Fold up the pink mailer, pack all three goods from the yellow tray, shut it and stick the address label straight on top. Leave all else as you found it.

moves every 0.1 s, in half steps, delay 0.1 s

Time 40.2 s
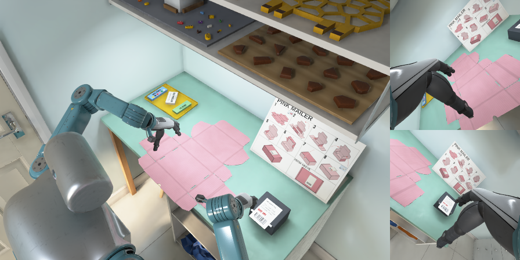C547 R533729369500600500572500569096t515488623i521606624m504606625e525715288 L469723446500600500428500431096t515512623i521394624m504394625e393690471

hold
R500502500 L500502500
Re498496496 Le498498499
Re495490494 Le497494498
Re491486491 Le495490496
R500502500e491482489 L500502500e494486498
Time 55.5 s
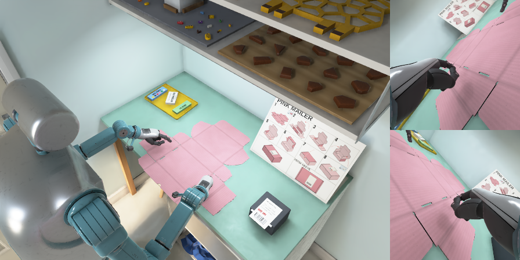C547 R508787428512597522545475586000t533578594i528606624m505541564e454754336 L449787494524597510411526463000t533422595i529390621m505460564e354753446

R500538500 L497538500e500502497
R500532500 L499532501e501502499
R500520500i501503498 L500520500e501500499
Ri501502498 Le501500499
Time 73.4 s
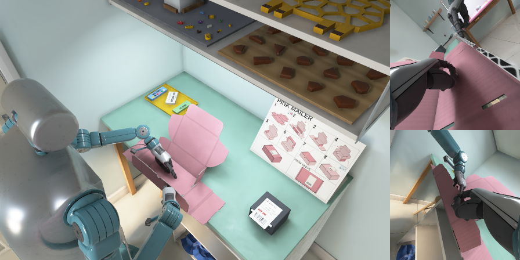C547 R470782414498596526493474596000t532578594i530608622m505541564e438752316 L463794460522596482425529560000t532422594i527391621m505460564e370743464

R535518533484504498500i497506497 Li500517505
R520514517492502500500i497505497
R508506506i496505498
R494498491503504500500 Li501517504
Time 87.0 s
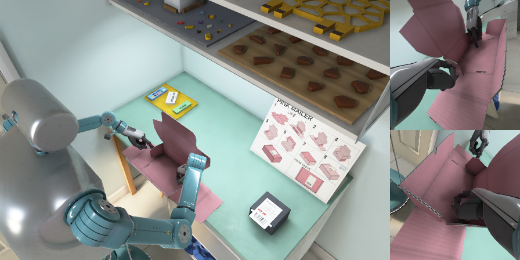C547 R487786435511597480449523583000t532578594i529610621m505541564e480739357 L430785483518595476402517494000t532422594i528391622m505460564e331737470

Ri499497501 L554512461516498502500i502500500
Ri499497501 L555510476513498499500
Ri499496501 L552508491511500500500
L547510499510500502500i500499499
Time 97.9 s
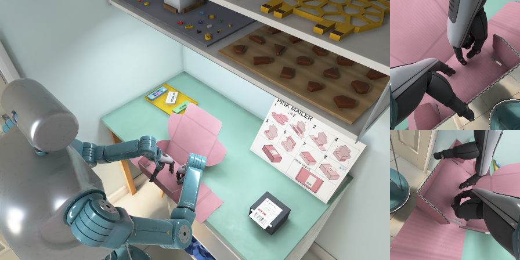C547 R487786435511597480450523583000t532578594i529611621m505541564e480738357 L459783447477594477433467433096t515517621i521398625m504395625e382746448

Lt500491503m500497500
Ri501499501 Lt500489504m500496500
Ri501499501 Lt500487505m500495500
R499510496 Lt500485505m500494500
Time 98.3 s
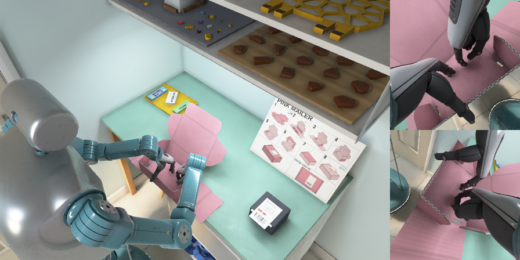C547 R487786435511597480450523584000t532578594i528611620m505541564e480738357 L459783447477594476434466433096t515519620i521398625m504397625e383745450

R499478501493500496500i501497501 Lt500485505
R497440503497502500500i502497501 Lt500484505m501494500
R499406496511508509500 Lt501483506m501493500
R502404473518516521500i500501500 Lt500483505m501493500
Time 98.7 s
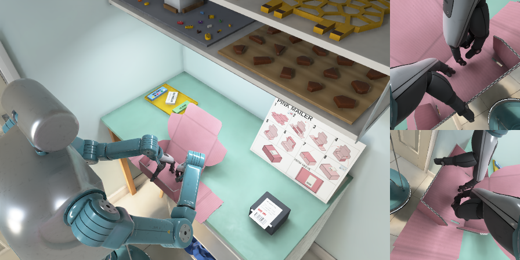C547 R486780435511597479451524584000t532578594i529609621m505541564e481738358 L459783447476594475434466433096t515517621i521398625m504396625e383745450

R515430438517526537500i499501500e502514431 L496522501t500483505m501492500
R528458411512532547500i499501500 Lt500482505
R534480400511536551500 Lt500482505m501492499
R535492404512538550500 Lt500481505
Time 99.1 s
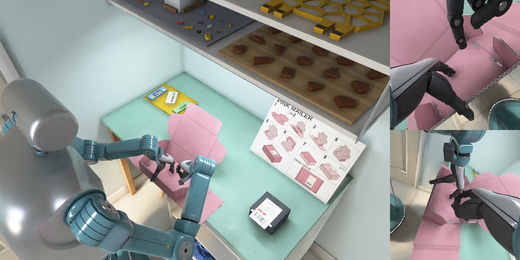C547 R487764423486599492463502593000t532578594i529610621m505541564e482740344 L459783447476594475434466433096t515515622i521397625m504395626e383745450

R533504417518540547500 Lm501492499
R529512432525544543500
R525518448531546534500 Lt501482504m501491498
R522522459532548530500e410530451 Lt501482504
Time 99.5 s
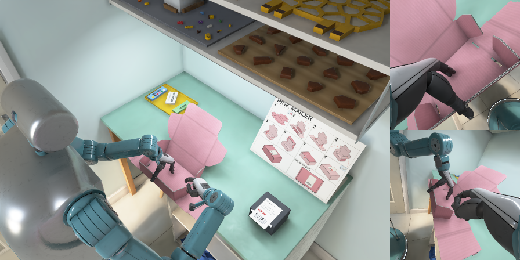C547 R492763406454588515495481598000t532578594i529610621m505541564e474744324 L459783447476594475434466433096t515513623i521397625m504395626e383745450

R519524465534550526500e403532469 Lt501482504
R517528469534550523500e400528483
R514528472534548523500 Lm502491499
R513528473534548523500
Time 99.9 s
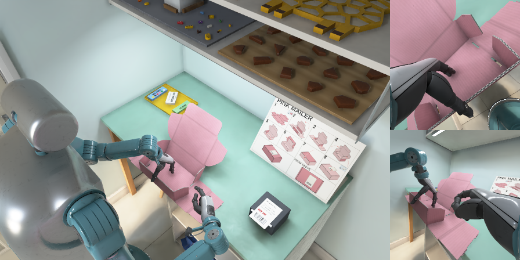C547 R496767399451569553535460585000t532578594i529610621m505541564e454750316 L459783447476594475434466433096t515511623i521397625m504394625e383745450

R513528473534550523500e411512506 Lt501484504
R512528475535550524500e424504496
R512530475535550524500e435498497
R512528477532548522500e442498504
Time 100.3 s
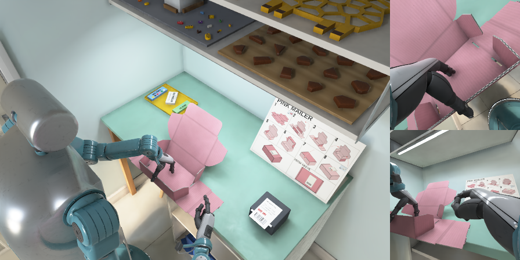C547 R499771394466544584568450553000t532578594i529610621m505541564e435752316 L459783447476594475434466433096t515513623i521397625m504394625e383745450

R510524482530542519500e450498512
R507520487524532516500e464500515
R503512494511518509500e480500508
R503504500503506503500
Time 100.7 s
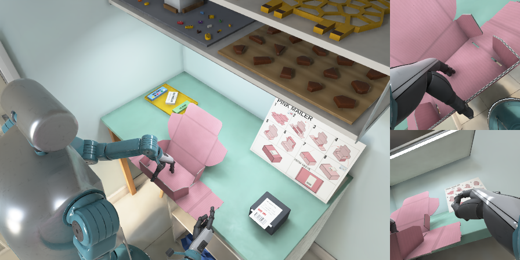C547 R501775390490520597587454518000t532578594i529610621m505541564e425752318 L459783447476594475434465433096t515513623i521397625m504394625e383745450

Lt501482504
hold
Lm501491498
hold
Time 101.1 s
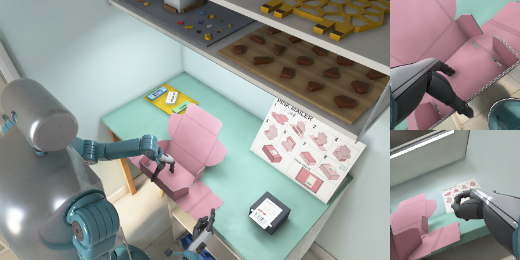C547 R502775389493519598588454515000t532578594i529610621m505541564e424752318 L459783447476594475434466433096t515512623i521396625m504394625e383745450

R504502504
R506502506 Lt500484503
R504502504
hold
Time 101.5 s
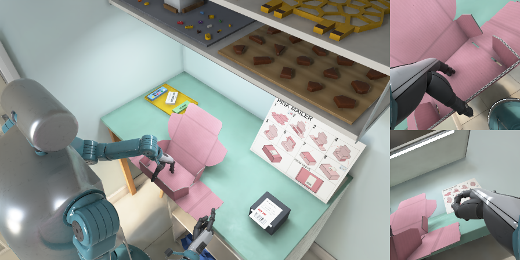C547 R502775390492519598588454515000t532578594i529610621m505541564e424752319 L459783447476594476434466433096t515511623i521396625m504393625e383745450

hold
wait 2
Rt500492510i499499501m500498505 Lm500492499
Rt497468526i496498502m500502528
Rt491440531i494497502m500529554 Lt501486503
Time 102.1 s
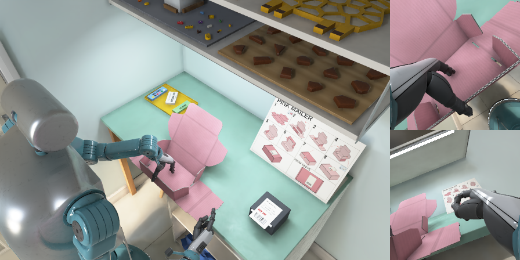C547 R502775390492519598588454516000t533577596i529610622m505540565e424752319 L459783447476594476434466433096t515510623i521396625m504393625e383745450

Rt487427521i494496502m499553553
Rt486438506m499562533
Rt490461497m499543510 Lt501488503m501493500
Rm500522500 Lt501489503
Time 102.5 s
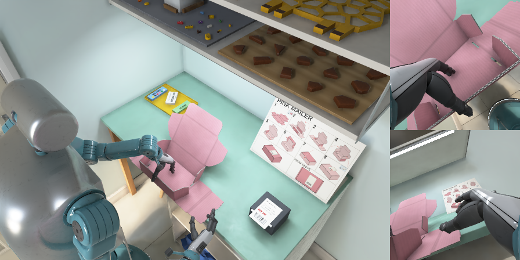C547 R502775390492519598588454516074t521506627i522606624m504585625e424752319 L459783447476594476434466433096t515510623i521396625m504393625e383745450

Lt501490502
Lt501490502
Lt501490502
Lt501492502
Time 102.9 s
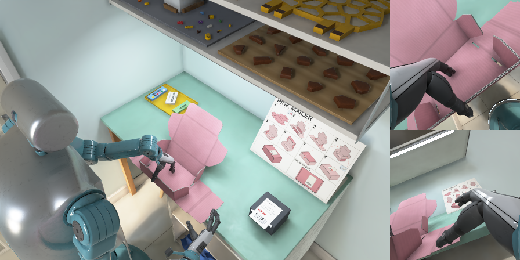C547 R502775390492519598588454516096t516488623i522606624m504606625e424752319 L459783447477594476434467433096t515511623i521396625m504394626e383745450

R503524503 Lt501493502m500491499
R506554503 Lt500495501
R507568504 Lt500496500
R508564506
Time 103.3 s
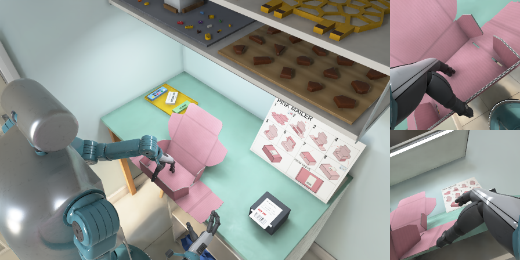C547 R502781390492519598588454516096t516488623i522606624m504607625e426753321 L459783447477594477433467433096t515512623i521396625m504395626e383745450

R515544516 Lm500490498
R531518529
R539504537497500500500 Lm500489498
R536502537
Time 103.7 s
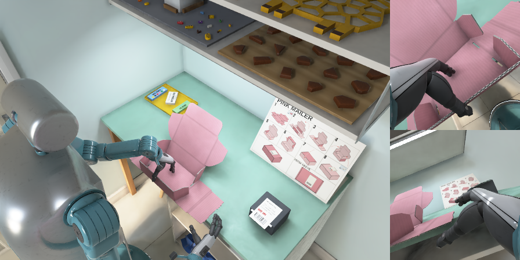C547 R506790393493518598588454515096t516488623i522606624m504607625e434755328 L459783447478595477433468433096t516509622i521396625m504395625e383745450

R527486527494500508500 Lm500488498
R514462517490498518500e490494462
R508454514486496534500e498486421
R508462517478494549500e536470391 Lm499488498
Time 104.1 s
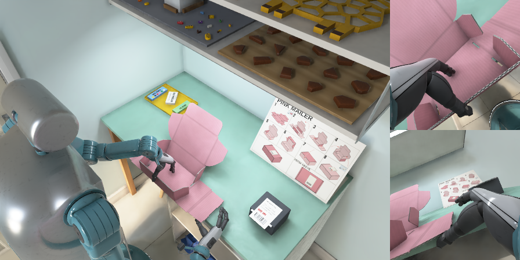C547 R511786399490522597590460518096t515487623i522606624m504607625e436755327 L459783447477595477433468433096t516509622i521396625m504395625e383745450

R507470530477492554500e586454388
R508474543481490549500e632436407
R507478550483488545500e662418436 Lm500490499
R505482548483488542500t502502501e664406470 Lm501492500
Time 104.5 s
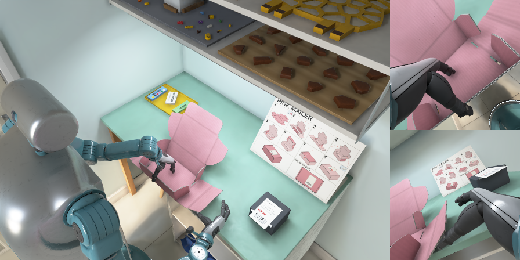C547 R512779405474530592596497528096t514487623i522605624m504607625e453746305 L459783447478595477433468433096t516510622i521396625m503391624e383745450

R505484542484490538500e651400500
R505486540484490535500t503501501e630404524 Lm501493500
R508490548484488538500e603426548 Lt498498501m501494500
R508496565483486542500t503500500
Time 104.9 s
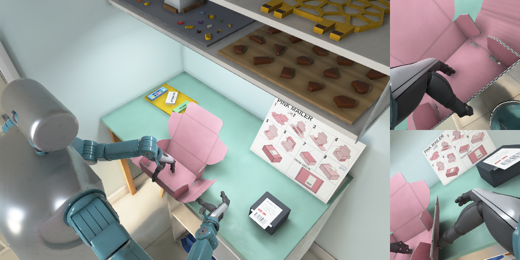C547 R511775414458531585590527535096t514489623i522605624m504607625e485726304 L459783447478595478433469432096t517510622i521396625m504391625e382745450

R506498581483486542500t503500500 Lm501494500
R503498586484486541500 Lt498496501m501495500
R496498579487484535500t502500500
R487498569493484527500
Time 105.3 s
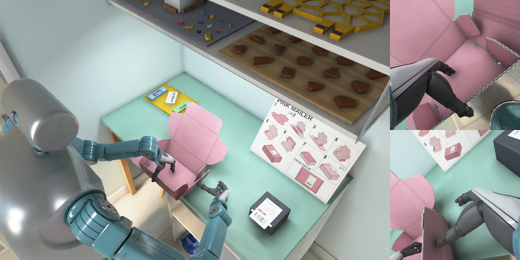C547 R512773429441525577573556538096t516488623i522605624m504607625e496723321 L459783447478595478433469432096t516512622i521396625m504391625e382745450

R478500558497484520500t501500500 Lt497496500m501496500
R470500549500484517500
R464500543506482514500
R461502538513478510500 Lm501497500
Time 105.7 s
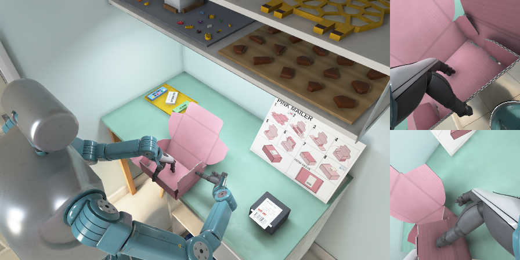C547 R507772441428515568557569545096t516488623i522605624m504607625e496726336 L459783447478595478433469432096t515509623i521396625m504392625e383745450

R457498519514482500500t500500499 Lm501497501
R453494498511492489500
R451496484503502477500 Lm501497501
R448502481495512472500t500500501m499498501e522470437
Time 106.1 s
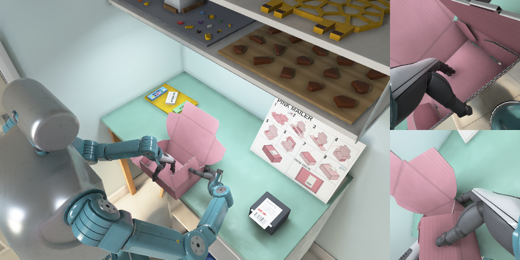C547 R498771445420509560551564557096t518489623i522606624m505608625e493730340 L460783448478595478433469432096t515509622i521396625m504393625e383745450

R458510488495512466500t500502501i499500500m499497501
R472514497499506462500t498504501m498496501
R479518501500500460500t495503500m498495501e506490494 Lm502498501
R484520501499496459500t493502499i500499500m498495501e485520493 Lt499499501
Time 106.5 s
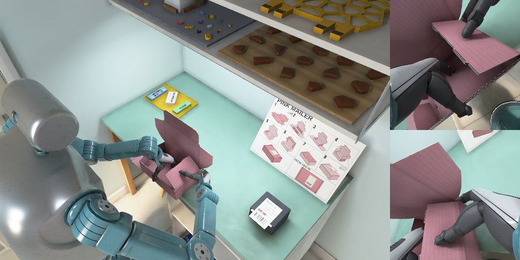C547 R491772443430529565569550552096t521490623i521606624m505609625e497724331 L460783448478595478433469432096t515508622i521396625m504393625e382745450

R490522501498496458500t492501499
R497520500496498467500t492502500m499496501
R501512499497498483500t492501500m499497501
Rt493501500
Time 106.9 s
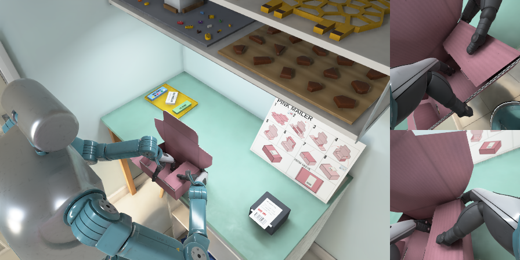C547 R490776444439549563579530553096t518492623i521606624m504605626e493728330 L459783448478595478433469432096t516511622i521396625m505393625e382745450

Rt494501499m499499500 Lm501498500
Ri500499500m499500500
Lm501499500
Ri500497501m500501500
